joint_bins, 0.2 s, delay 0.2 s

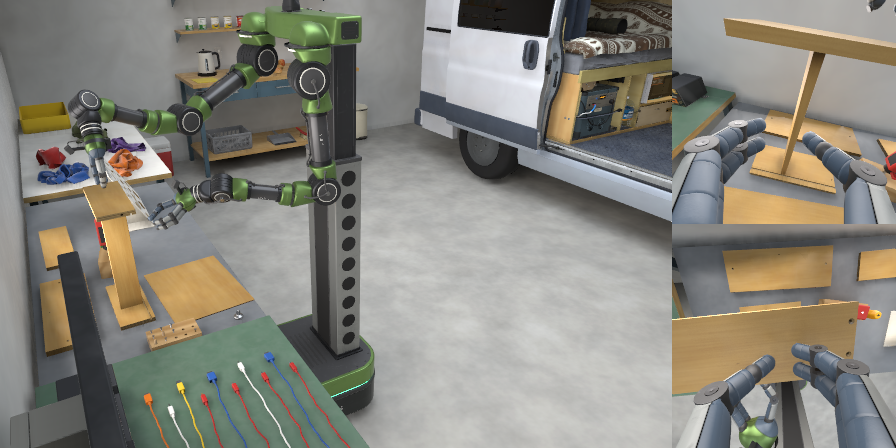R joints -16 58 57 36 -101 116, 719 28 444, 0 -5 -100, 3 -100 5, 18, tips 0 -18 145, 12 17 147, -12 17 146. L joints -13 -12 115 36 -34 70, 591 113 312, 91 14 -38, 16 -99 4, 40, tips 0 29 146, 12 -28 147, -12 -28 147. Torso joints 750. Base. Camera 826 1773 1045, -43 -79 -43, -88 48 -1

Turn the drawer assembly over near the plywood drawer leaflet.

128 128 128 128 128 128 36 128 128 128 128 128 128 128 128 128 131 135 94 214 129 25 81 128 128 128 128 128 128 128 128 128 128 128 128 128
